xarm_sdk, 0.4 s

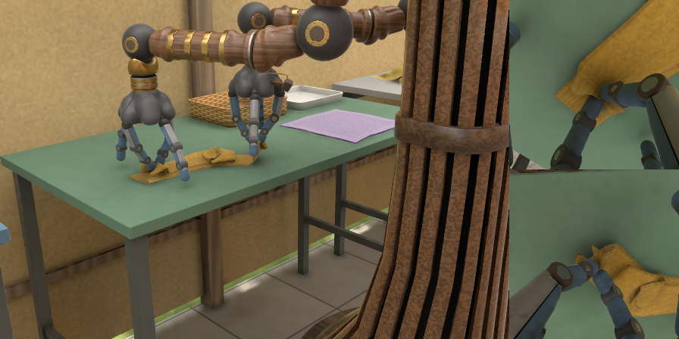R 353 184 65, 0 0 -100, 73 69 0, 0, tips 0 -7 180, 119 0 176, 0 11 179, -118 0 176. L 449 435 30, 0 0 -100, 12 -99 0, 0, tips 0 22 177, 115 0 177, 0 3 176, -115 0 177. Base. Camera -675 1120 459, 70 -63 -33, -67 -74 -2
right.set_servo_cartesian([352.9, 184.1, 64.9, -179.9, 0.0, 133.4])
right.set_gripper_position(0)
right.move_thumb(0.0, -6.5, 180.0)
right.move_index(118.5, 0.0, 175.7)
right.move_middle(-0.4, 11.5, 179.2)
right.move_ring(-118.5, 0.0, 175.7)
left.set_servo_cartesian([449.4, 435.1, 29.6, 179.9, -0.1, 6.7])
left.set_gripper_position(0)
left.move_thumb(0.0, 22.3, 176.5)
left.move_index(115.0, 0.0, 176.8)
left.move_middle(0.2, 2.7, 175.9)
left.move_ring(-115.2, 0.0, 177.2)
base.move(0.0, 0.0, 0.0)

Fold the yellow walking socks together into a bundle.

right.set_servo_cartesian([401.2, 235.2, 85.4, -179.8, 0.0, 141.8])
right.move_thumb(0.0, 17.9, 163.7)
right.move_index(115.4, 0.0, 176.9)
right.move_middle(-0.4, -20.6, 156.9)
right.move_ring(-116.0, 0.0, 176.8)
left.set_servo_cartesian([449.8, 435.4, 29.2, 179.8, -0.1, 6.7])
left.move_thumb(0.0, 5.9, 167.3)
left.move_index(115.1, 0.0, 176.7)
left.move_middle(-0.2, 26.3, 157.2)
left.move_ring(-115.3, 0.0, 177.5)
